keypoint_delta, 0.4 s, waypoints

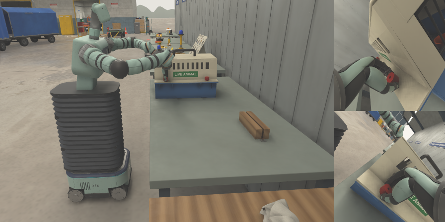R -15 360 1463, 1 97 23, 4 -23 97, 21, tips 11 21 104, 19 54 105, 4 55 105. L -19 362 1799, 23 97 -6, -94 24 24, 21, tips 13 -21 104, 17 -55 105, 4 -54 105. Base. Camera 507, -1 37 93, 100 2 0

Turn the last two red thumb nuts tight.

R494501501507496514515502484t505522493i498486496m500493498 L502498505512497491479504489t502479493i499516494m500507497 B500501500
